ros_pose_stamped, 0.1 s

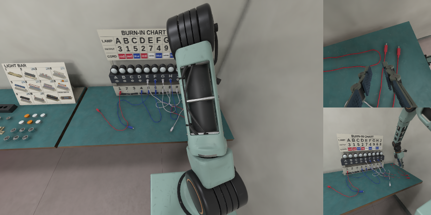R 499 -188 127, -9 -37 -93, -99 8 7, 30. Camera -3 130 708, 64 -4 -77, -6 -100 0
pose: {position: {x: 0.4989, y: -0.1879, z: 0.1267}, orientation: {x: 0.671, y: -0.716, z: 0.106, w: 0.162}}
gripper: {position: 0.0300}

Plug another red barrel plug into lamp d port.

pose: {position: {x: 0.4750, y: -0.2155, z: 0.1137}, orientation: {x: 0.585, y: -0.777, z: 0.118, w: 0.197}}
